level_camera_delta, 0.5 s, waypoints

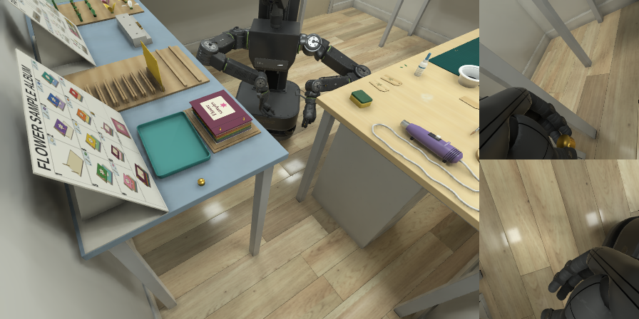R 182 939 1101, 72 57 -40, -50 82 27, 18, tips 13 24 105, 20 55 105, 5 55 105, -8 34 56, -18 33 50. L 352 953 1040, 0 100 0, 17 0 98, 10, tips 13 -26 105, 20 -48 105, 6 -49 105, -9 -35 47, -18 -35 43. Base. Camera 1368, 1 77 64, 100 -1 0

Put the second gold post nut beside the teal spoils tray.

R501373500500500500501t500500500i500500499m500500500r500500500l499500500 L500372500500500500490t500486496i499506497m499508496r500500500l500500500 B500500500
